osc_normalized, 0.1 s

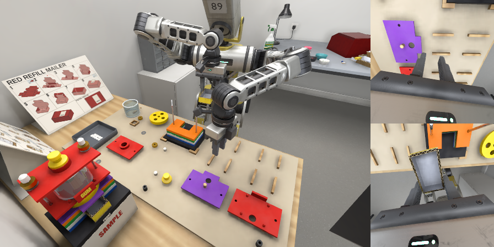R 327 -3 1040, 1 -1 -100, -6 -100 1, 49. L 548 86 947, 0 0 -100, -91 41 0, 30. Base. Camera 980 126 1398, -73 -27 -62, -33 94 -3

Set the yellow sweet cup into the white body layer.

[-0.008, 0.003, -0.003, 0.000, 0.002, 0.010, 0.15, 0.000, 0.000, 0.000, 0.000, 0.000, 0.000, 0.46, 0.000, 0.000, 0.000]
